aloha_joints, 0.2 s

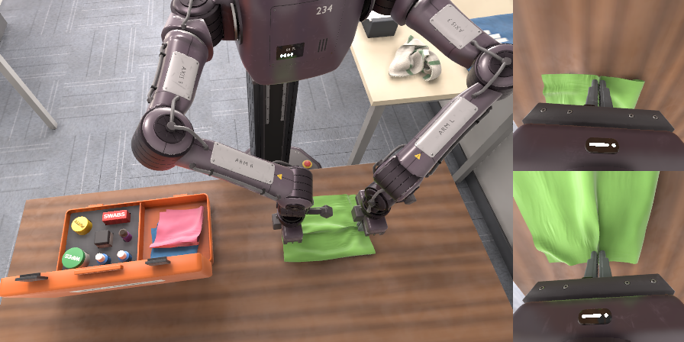R joints 88 25 -120 98 -59 -6 80, 429 -104 14, 0 0 -100, 99 -15 0, 3. L joints 85 24 -115 90 -63 -5 56, 461 103 13, 0 0 -100, 99 -15 0, 2. Torso joints 764. Base. Camera 740 -258 939, -49 11 -86, 25 97 -2
[1.476, 0.424, -2.005, 1.563, -1.097, -0.087, 0.983, 0.02, 1.536, 0.442, -2.098, 1.705, -1.032, -0.107, 1.393, 0.03, 0.764, 0.000, 0.000, 0.000]

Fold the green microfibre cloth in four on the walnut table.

[1.470, 0.422, -2.008, 1.555, -1.091, -0.086, 0.978, 0.00, 1.531, 0.441, -2.101, 1.697, -1.028, -0.106, 1.387, 0.05, 0.764, 0.000, 0.000, 0.000]
